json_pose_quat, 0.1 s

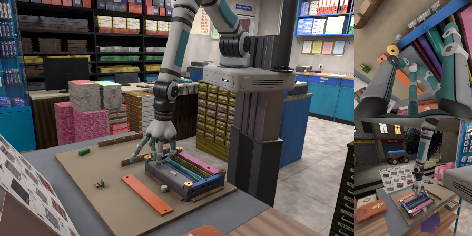R 474 246 83, 10 3 -99, -35 94 0, 22, tips 0 -19 147, 96 -31 142, 11 15 146, -11 15 147, -91 -29 144. Base. Camera 689 1080 485, -30 -91 -27, -95 31 2
{"arm": {"position": [0.474, 0.246, 0.083], "rotation": [0.052, -0.178, 0.983, 0.008], "gripper": 0.022, "thumb": [0.000, -0.019, 0.147], "index": [0.096, -0.031, 0.142], "middle": [0.011, 0.015, 0.146], "ring": [-0.011, 0.015, 0.147], "little": [-0.091, -0.029, 0.144]}, "base": [0.000, 0.000, 0.000]}

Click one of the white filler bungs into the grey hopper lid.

{"arm": {"gripper": 0.026, "thumb": [0.000, -0.021, 0.147], "index": [0.103, -0.033, 0.138], "middle": [0.013, 0.017, 0.146], "ring": [-0.013, 0.018, 0.147], "little": [-0.101, -0.032, 0.138]}}
